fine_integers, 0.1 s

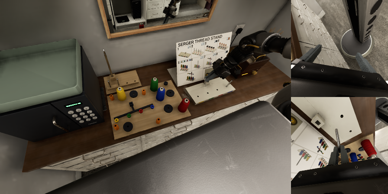R 447 -581 1035, 16 42 -89, -92 39 2, 9. L 123 202 909, -9 -66 -75, -57 65 -51, 110. Base. Head -22 57. Camera 115 -26 1620, 50 -20 -84, -37 -93 0
44665,-58137,103542,-15062,22901,3798,880,12307,20161,90948,7661,-25800,9397,11000,0,0,0,-3831,9973

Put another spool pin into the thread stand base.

43348,-59870,102656,-14682,21195,5000,0,12285,20164,90962,7659,-25798,9396,11000,-1,0,-7,-3813,9972
